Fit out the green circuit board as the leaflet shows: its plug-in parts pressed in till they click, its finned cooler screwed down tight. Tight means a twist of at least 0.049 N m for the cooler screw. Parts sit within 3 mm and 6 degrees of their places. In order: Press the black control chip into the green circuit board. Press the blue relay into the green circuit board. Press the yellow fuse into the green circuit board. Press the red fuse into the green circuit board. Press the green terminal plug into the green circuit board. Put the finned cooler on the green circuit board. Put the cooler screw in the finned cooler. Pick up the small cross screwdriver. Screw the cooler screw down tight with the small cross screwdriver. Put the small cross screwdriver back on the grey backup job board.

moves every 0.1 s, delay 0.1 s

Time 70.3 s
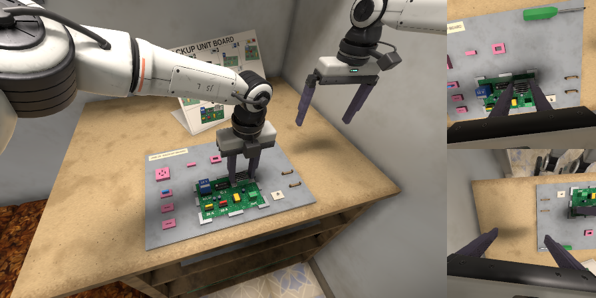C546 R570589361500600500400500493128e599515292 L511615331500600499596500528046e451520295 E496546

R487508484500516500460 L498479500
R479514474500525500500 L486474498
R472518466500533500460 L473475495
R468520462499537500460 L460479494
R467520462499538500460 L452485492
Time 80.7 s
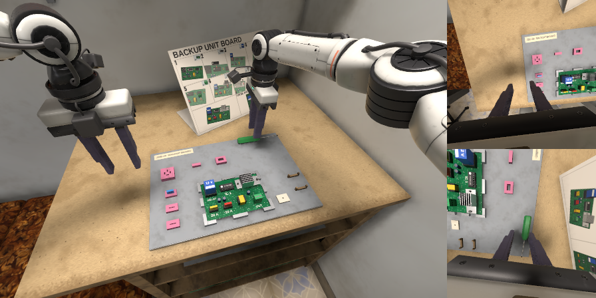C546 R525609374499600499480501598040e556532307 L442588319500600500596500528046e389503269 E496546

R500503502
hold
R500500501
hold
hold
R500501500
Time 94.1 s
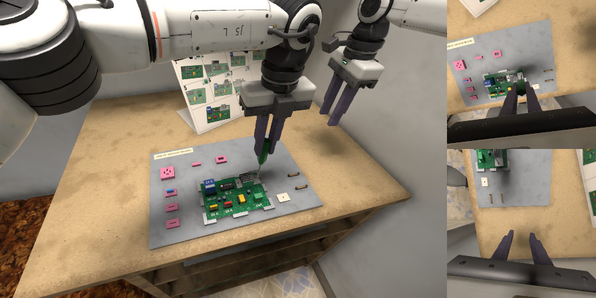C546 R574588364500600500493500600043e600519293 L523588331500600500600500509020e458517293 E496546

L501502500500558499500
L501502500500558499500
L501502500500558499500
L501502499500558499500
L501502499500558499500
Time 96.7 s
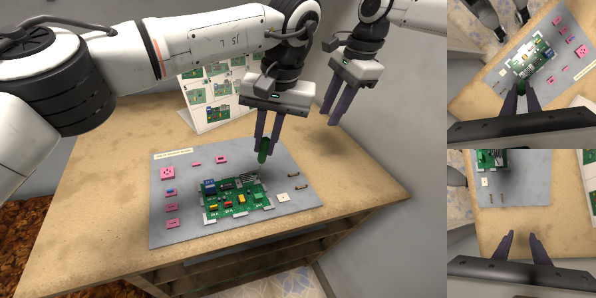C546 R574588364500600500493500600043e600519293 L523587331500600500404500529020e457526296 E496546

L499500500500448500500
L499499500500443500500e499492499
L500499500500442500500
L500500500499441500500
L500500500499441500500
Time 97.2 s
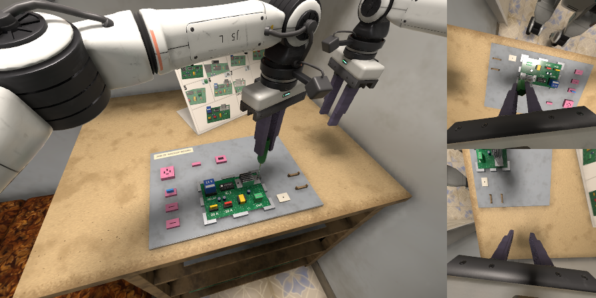C546 R574588364500600500493500600043e600519293 L523587331500600500424500435020e457523295 E496546

L500500500500442500500
L500500499500442500500
L500500499500441500500
L500500500500441500500
L500500500500442500500
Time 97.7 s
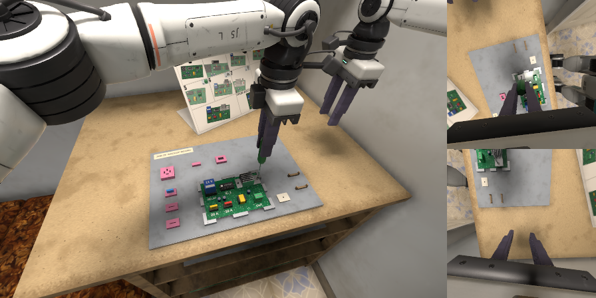C546 R574588364500600500493500600043e600519293 L523587331501600500526500404020e456521295 E496546

L500500499499442500500
L500500500499441500500
L501499500500441501500
L501499500500442501500
L500500500500442500500
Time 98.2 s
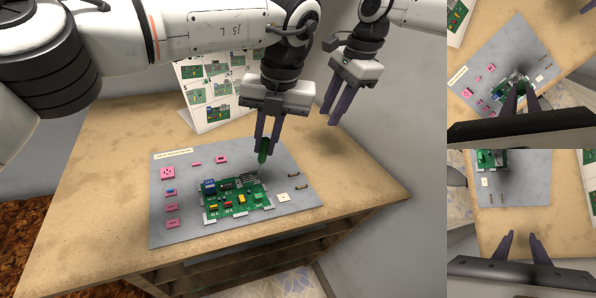C546 R574588364500600500493500600043e600519293 L523587331500600500598500482020e457518294 E496546

L500500500500441500500
L500500500499441500500
L501500500499442501500e506491495
L501500500500446501500
L500502500500466500500
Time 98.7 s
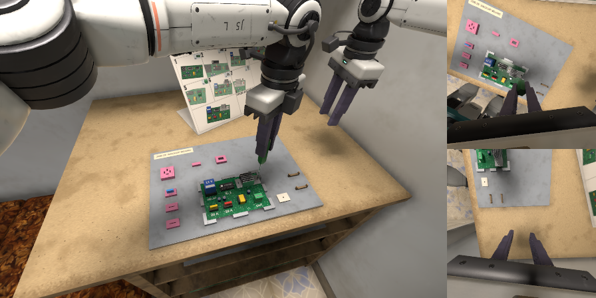C546 R574588364500600500493500600043e600519293 L523587331500600499560500580020e459515292 E496546

L500505500500492500500
L499504500500522500500
L500502499500545500500
L500502500500555500500
L500502500499557500500
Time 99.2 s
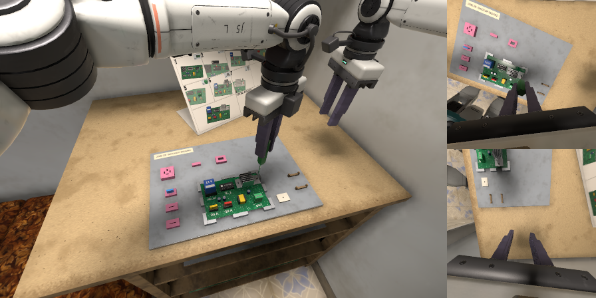C546 R574588364500600500493500600043e600519293 L523588331500600500578500562020e459515293 E496546

L499502500500557499500
L499502500500557499500
L500502500500557499500
L500502500500558500500
L500502500500558500500
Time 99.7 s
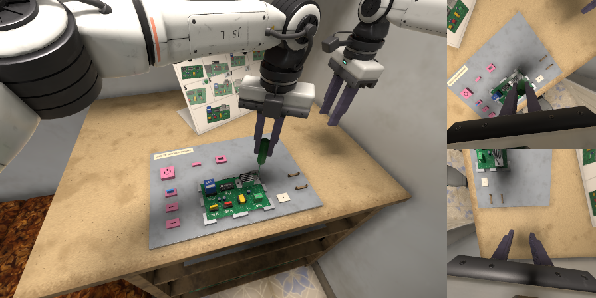C546 R574588364500600500493500600043e600519293 L523588331500600500592500461020e457519294 E496546

L500502500500557500500
L500502500500557499500
L500502500499557499500
L500502500499557500500
L500502500500558500500
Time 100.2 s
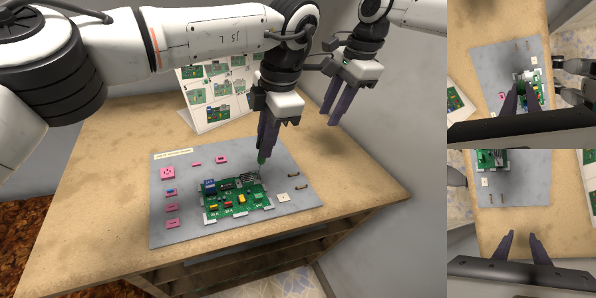C546 R574588364500600500493500600043e600519293 L523588331500600500510500400020e457522295 E496546

L500502500500558499500
L500502500499557499500
L501502500500557500500
L501502500500557500500
L501502500500557500500
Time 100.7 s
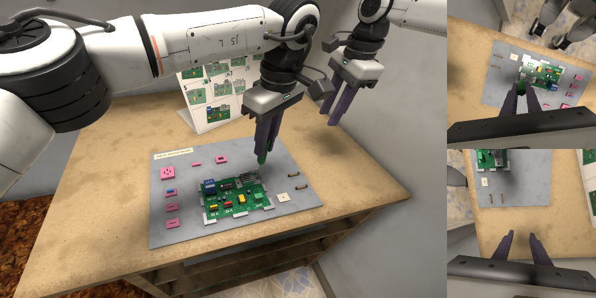C546 R574588364500600500493500600043e600519293 L523588331500600500417500444020e456524296 E496546

L501502500499558500500
L501502500499558499500
L500502499500553499500
L500502499500533500500
L500502500499512500500
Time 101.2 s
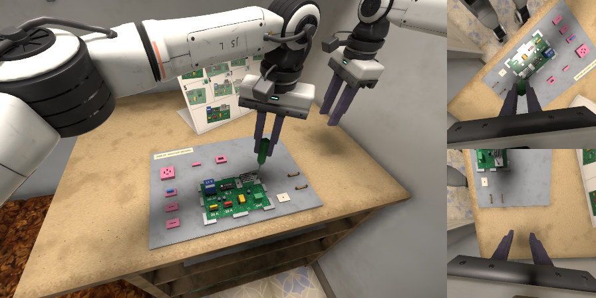C546 R574588364500600500493500600043e600519293 L523588331500600500408500540020e457526296 E496546

L500502500499503500500
hold
hold
L500501499
L500500499500500500500
L500498500500498500500
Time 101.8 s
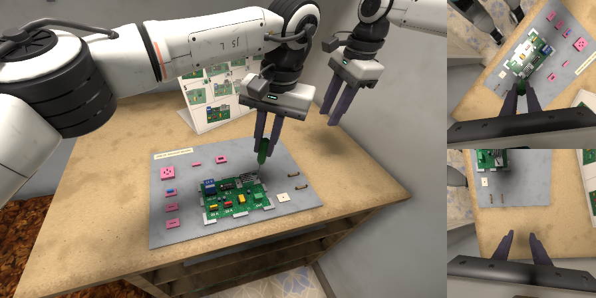C546 R574588364500600500493500600043e600519293 L523588331500600500411500545020e457526296 E496546

L500497500499495500500
L500497500499486500500
L500499500500475500500
L500500500500460500500
L499500500500448500500
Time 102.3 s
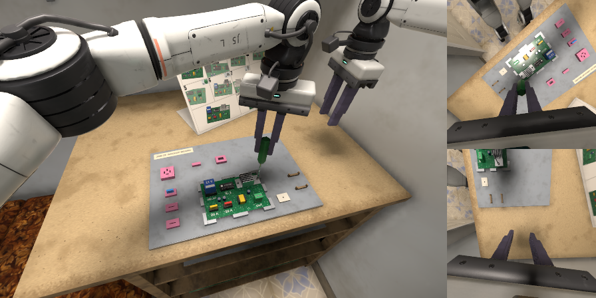C546 R574588364500600500493500600043e600519293 L523587331500600499403500524020e457526296 E496546

L499499500500442500500
L500499500500441500500e500493499
L500500500500442500500
L500500500500442500500
L499500500499441500500
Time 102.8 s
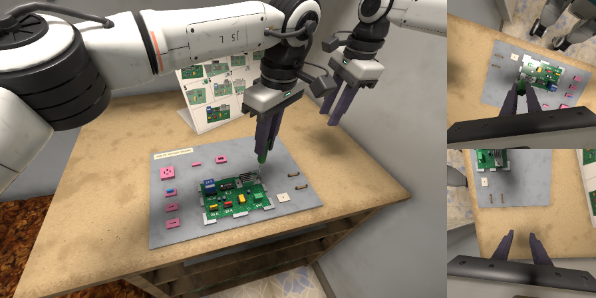C546 R574588364500600500493500600043e600519293 L523587331500600500432500427020e457523295 E496546

L500500499499441500500
L500500499500442500500
L500500500500442500500
L500500500500441500500
L500500500500441501500
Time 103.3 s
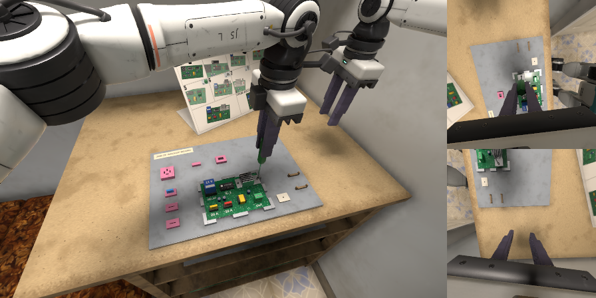C546 R574588364500600500493500600043e600519293 L523587331501600500537499407020e456521295 E496546

L501500499500442501500
L501500500500442500500
L500499500500441500500e502491497
L500499500499441500500
L501500500500442500500
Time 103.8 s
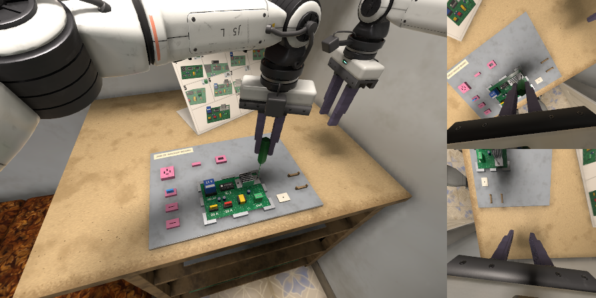C546 R574588364500600500493500600043e600519293 L523587331500600500600500493020e457518294 E496546

L500500500500442501500
L500500500500441500500
L500500500500445500500
L500502500499466500500
L501505500499493500500
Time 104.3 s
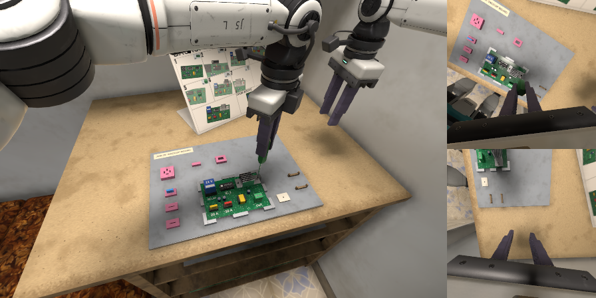C546 R574588364500600500493500600043e600519293 L523587331500600500552500585020e458514292 E496546

L500504500500522500500
L500502499500545500500
L500502499500555499500
L499502500500557499500
L500502500500557500500
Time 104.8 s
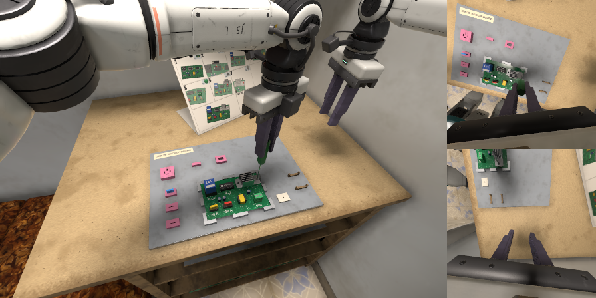C546 R574588364500600500493500600043e600519293 L523588331500600500584500554020e458516293 E496546

L500502500500557500500
L500502500500558500500
L499502500500558499500
L499502500500557499500
L500502500500557500500
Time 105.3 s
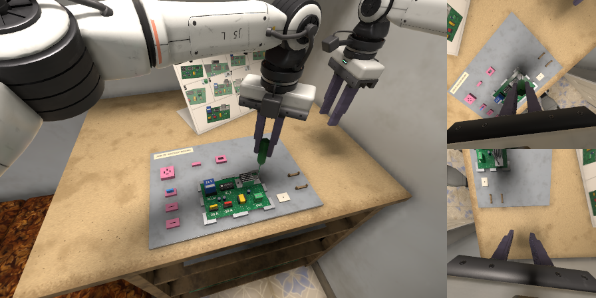C546 R574588364500600500493500600043e600519293 L523588331500600500587500451020e457520294 E496546

L500502500500557500500
L500502500499557500500
L500502501499557500500
L500502500500558499500
L500502500500558499500
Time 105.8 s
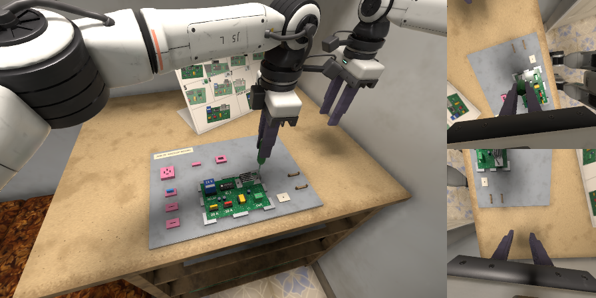C546 R574588364500600500493500600043e600519293 L523588331500600500499500400020e457523295 E496546

L501502500500557500500
L501502500500557500500
L501502500499557500500
L500502500499557499500
L500502500500558499500
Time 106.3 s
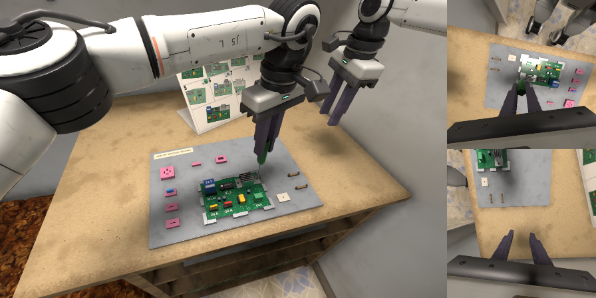C546 R574588364500600500493500600043e600519293 L523588331500600500411500454020e457525296 E496546

L501502499500558500500
L501502500500553500500
L501502500499533500500
L500502500499512500500
hold
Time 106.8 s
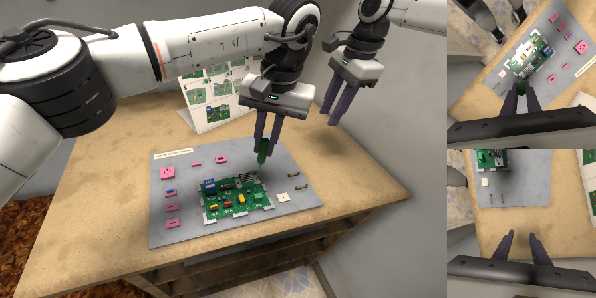C546 R574588364500600500493500600043e600519293 L523588332500600500410500543020e457526296 E496546

L500502499
hold
L500501499
L500500499
L500498499500499500500
L500497499500495500500
L500497500499485500500
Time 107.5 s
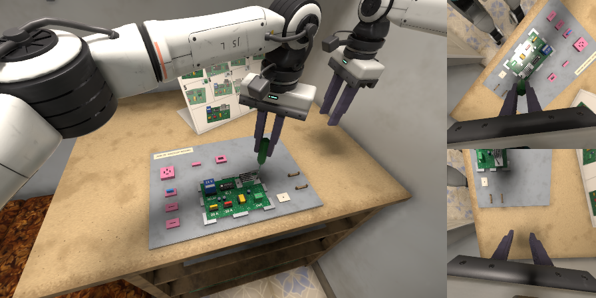C546 R574588364500600500493500600043e600519293 L523588331500600500410500544020e457526296 E496546

L500499501499474500500e499495498
L500500500500460500500
L499499500500448500500
L499500500500443500500
L499500500500442500500
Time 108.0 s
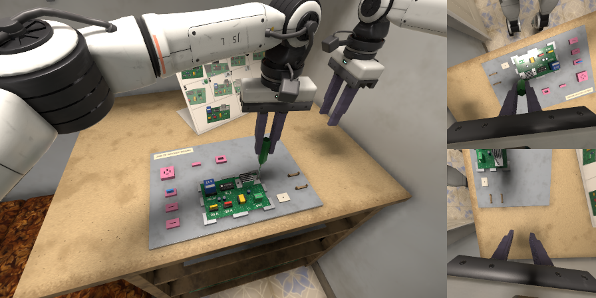C546 R574588364500600500493500600043e600519293 L523587331500600499401500484020e457524295 E496546

L500500500500442500500
L500499500500441500500
L500500500500441500500
L500500500500442500500
L500500499499442500500
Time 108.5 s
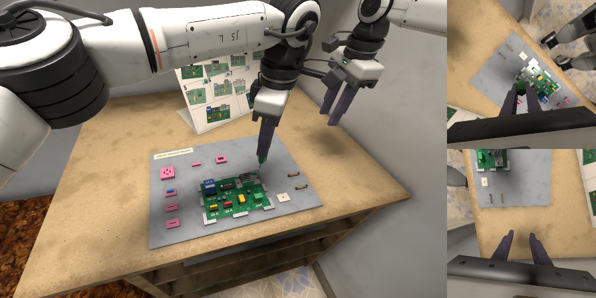C546 R574588364500600500493500600043e600519293 L523587331500600500471500404020e457522295 E496546

L500500499499441500500
L500500500500441500500
L500499500500442501500
L500500500500442500500
L501500500500441500500
